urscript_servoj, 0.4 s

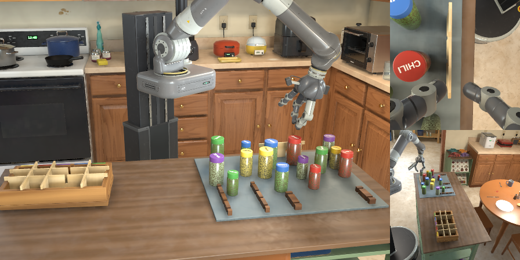R joints -9 42 15 90 -35 78 -138, 566 170 147, -24 -14 -96, -81 58 11, 20, tips 0 -22 176, 30 121 160, 0 20 178, -30 124 157. Torso joints 886. Base. Camera 1414 -1100 660, -69 63 -35, 67 74 0
servoj([-0.1639, 0.7279, 0.2600, 1.5654, -0.6169, 1.3639, -2.4088])
rq_move(222)
set_thumb([0.000, -0.022, 0.176])
set_index([0.030, 0.121, 0.160])
set_middle([0.000, 0.020, 0.178])
set_ring([-0.030, 0.124, 0.157])
set_torso([0.886])
set_base([0.000, 0.000, 0.0000])

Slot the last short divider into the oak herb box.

servoj([-0.1754, 0.7476, 0.2640, 1.5409, -0.6193, 1.3618, -2.4045])
set_index([0.030, 0.125, 0.156])
set_ring([-0.030, 0.125, 0.157])
